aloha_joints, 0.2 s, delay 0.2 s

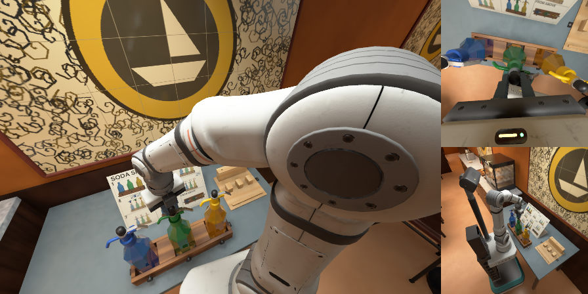R joints -39 -3 133 0 50 16, 314 205 1079, 1 0 -100, 40 -92 0, 23. Torso joints 538. Base. Camera 5 126 1578, 73 -21 -65, -28 -96 0
[-0.683, -0.054, 2.317, -0.007, 0.873, 0.274, 0.21, 0.538, 0.000, 0.000, 0.000]

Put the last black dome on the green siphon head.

[-0.684, -0.037, 2.330, -0.008, 0.843, 0.274, 0.13, 0.538, 0.000, 0.000, 0.000]
